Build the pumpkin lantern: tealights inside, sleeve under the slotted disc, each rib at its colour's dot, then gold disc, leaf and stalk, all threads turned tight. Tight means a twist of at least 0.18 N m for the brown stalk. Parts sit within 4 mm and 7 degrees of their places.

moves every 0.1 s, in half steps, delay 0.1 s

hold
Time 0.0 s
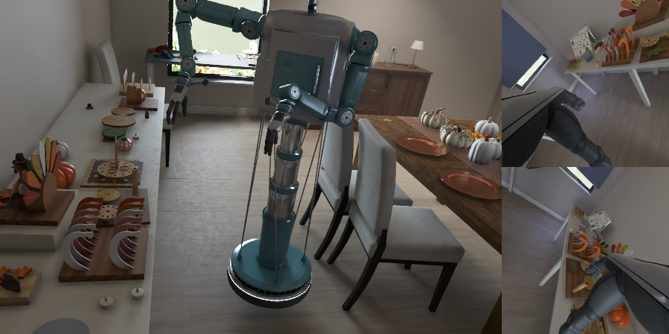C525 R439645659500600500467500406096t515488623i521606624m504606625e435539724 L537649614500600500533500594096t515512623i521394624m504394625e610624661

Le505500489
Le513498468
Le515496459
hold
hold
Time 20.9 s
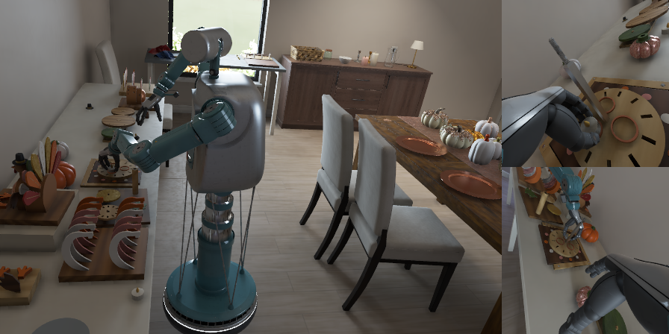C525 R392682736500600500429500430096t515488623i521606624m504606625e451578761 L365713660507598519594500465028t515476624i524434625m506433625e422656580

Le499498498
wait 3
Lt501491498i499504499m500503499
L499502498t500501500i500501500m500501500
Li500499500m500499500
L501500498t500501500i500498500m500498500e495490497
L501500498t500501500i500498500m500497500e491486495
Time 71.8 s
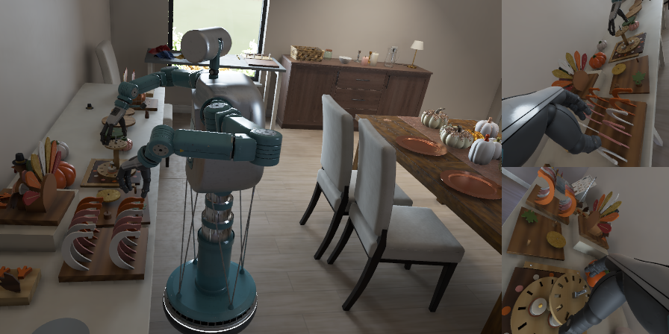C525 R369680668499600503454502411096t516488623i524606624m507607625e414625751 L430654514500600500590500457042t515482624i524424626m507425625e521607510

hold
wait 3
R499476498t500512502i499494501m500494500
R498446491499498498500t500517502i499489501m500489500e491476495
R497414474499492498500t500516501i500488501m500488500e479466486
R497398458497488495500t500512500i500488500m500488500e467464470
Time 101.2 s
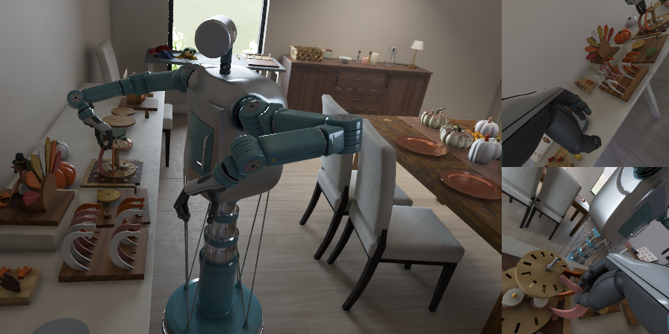C525 R362680650507600499594493465010t514535625i524560626m507560625e394618687 L481639463500600500600500490042t515482624i524424626m507425625e568584490

R534442428502512501500t501499500
R547450403502520501500
R554462390502526501500
R558472385502530499500t500499500e493500488
R557478381502532499500e489502480
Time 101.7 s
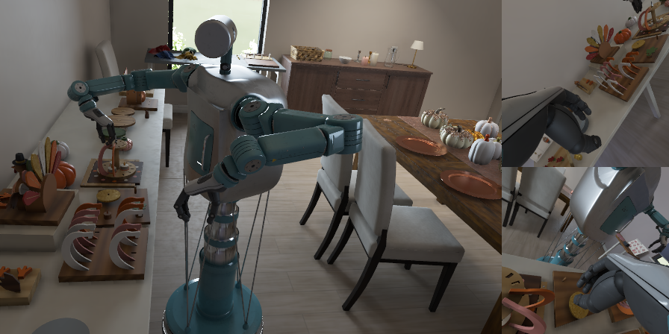C525 R372668629506600501587495451012t515534625i524561626m507560625e394617687 L481639463500600500600500490042t515482624i524424626m507425625e568584490

R557482379501534498500
R559486379500534500500
R559490381502534501500
R557494381502534499500
R557496379501536498500
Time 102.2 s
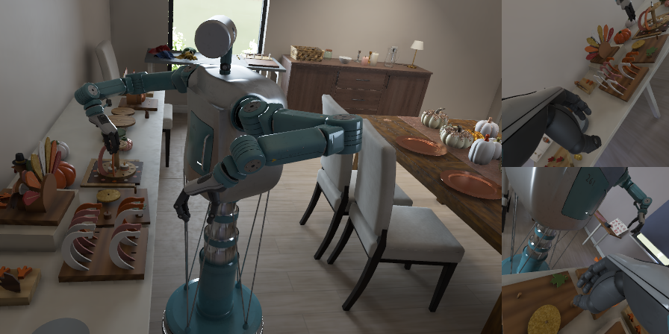C525 R387664598506600502569497428013t515533625i524561626m507560625e390620676 L481639463500600500600500490042t515482624i524424626m507425625e568584490

R558498377501536498500e480514428
R559500379502534501500e481510418
R559504379502534501500e487516410
R557508379501534498500e493518401
R557512379501534498500e499516394
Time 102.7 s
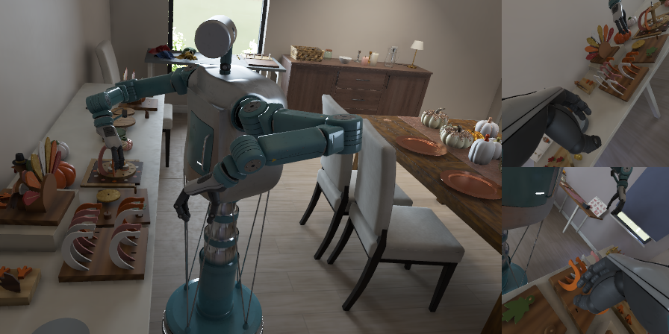C525 R402664567508600502544499410013t515533625i524561626m507560625e385624654 L481639463500600500600500490042t515482624i524424626m507425625e568584490

R557518379502532501500
R557524381502532501500
R553536388500526500500
R547546403498518499500
R529554437
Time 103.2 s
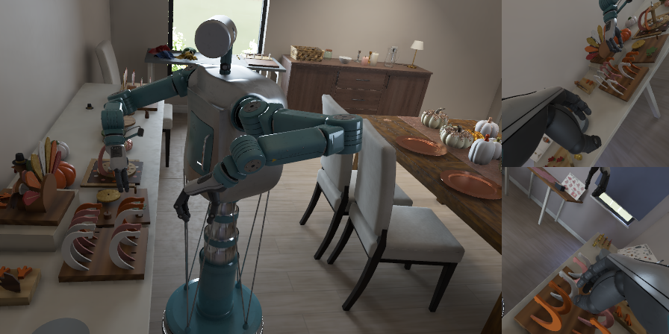C525 R415670537510600502519500402013t515533625i524561626m507560625e390629627 L481639463500600500600500490042t515482624i524424626m507425625e568584490

R514552471499504502500
R503534490
R501514498
hold
hold
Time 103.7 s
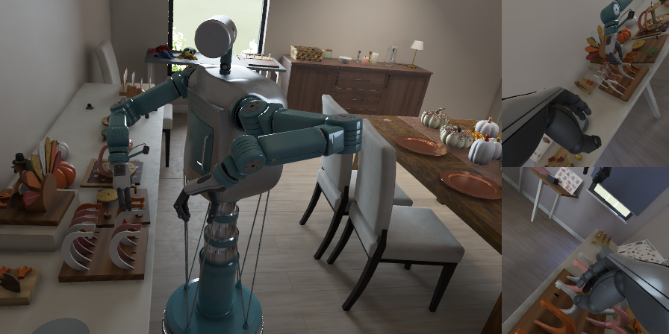C525 R418678531509600502517500401013t515533625i524561626m507560625e393633624 L481639463500600500600500490042t515482624i524424626m507425625e568584490

hold
R500512500
R500524500
R500530500
R500528500
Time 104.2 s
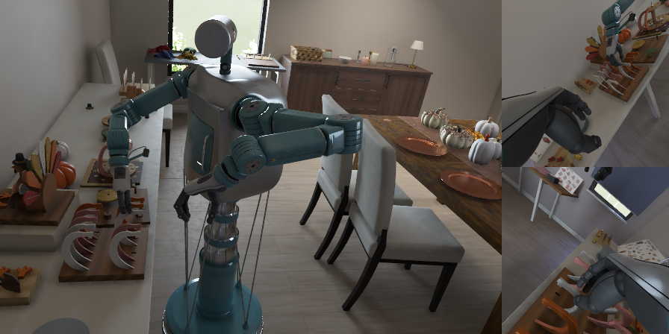C525 R418683531509600502517500401013t515533625i524561626m507560625e394635624 L481639463500600500600500490042t515482624i524424626m507425625e568584490

R500518500
hold
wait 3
Rt500506500i500494500m500495500
hold
Rt500506500i500494500m500494500
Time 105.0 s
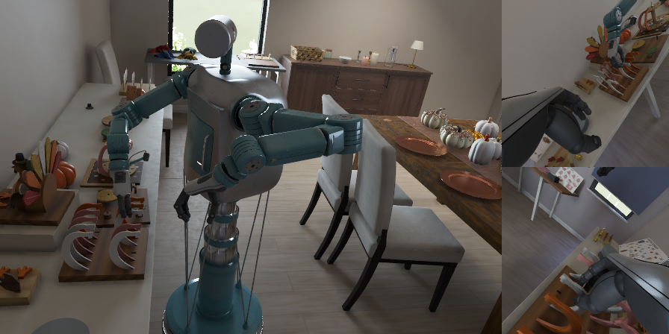C525 R418684531509600502517500401008t515535625i524558626m507558626e394636624 L481639463500600500600500490042t515482624i524424626m507425625e568584490

Rt500505500i500493500m500494500
R500496500t500502499i500498499m500499499
R498488499t501506498i499497498m499498498
R498484499t501511496i498497498m499497498
Rt501512496i498496498m499495498
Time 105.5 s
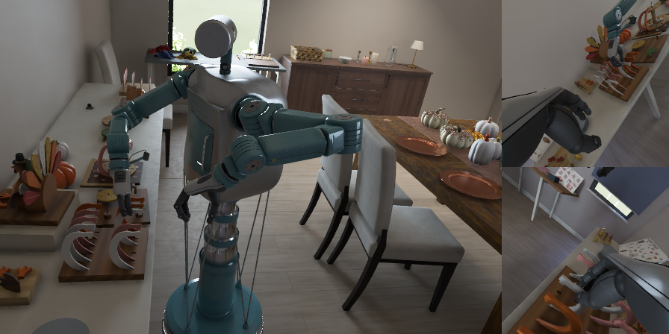C525 R418683531509600502517500401002t515538625i524554626m506555625e394635624 L481639463500600500600500490042t515482624i524424626m507425625e568584490

Ri499495498
Ri499494498
hold
hold
R498476499
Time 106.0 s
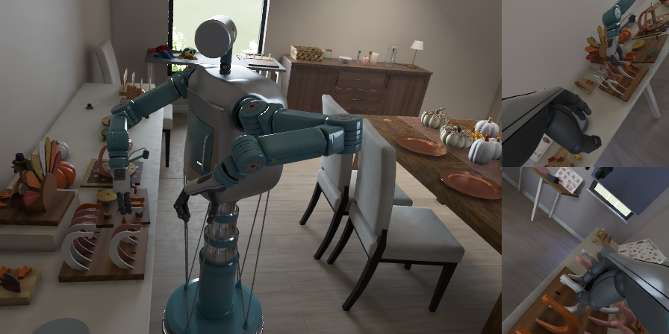C525 R418682531509600502517500401001t515539624i524554626m506555625e394635624 L481639463500600500600500490042t515482624i524424626m507425625e568584490

R496446499e486470496
R492412498e479452494
R490388497e476442489
R488374497e479436486
R488374499e483434487
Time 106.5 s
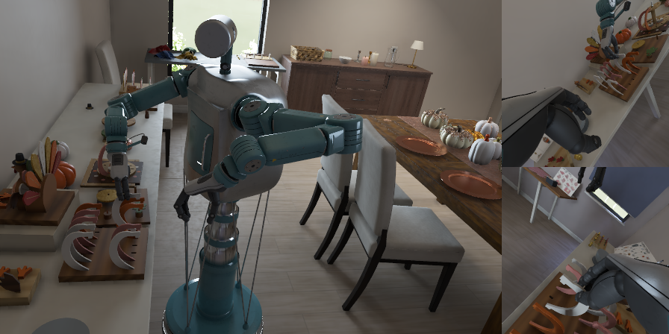C525 R416662531509600501517500401001t515539624i524554626m506555625e389623622 L481639463500600500600500490042t515482624i524424626m507425625e568584490

R489390511
R490410530
R486432567500496500500
R481448601500492500500
R478462620500488500500
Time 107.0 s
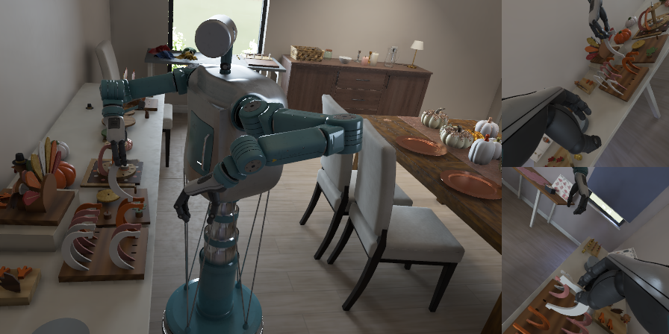C525 R412637543509600501519500402001t515539624i524554626m506555625e384613631 L481639463500600500600501490042t515482624i524424626m507425625e568584490

R477472626499486502500
R472480627499484502500
R468484628499484502500
R462488626499484502500e513492630
R456490627499484502500
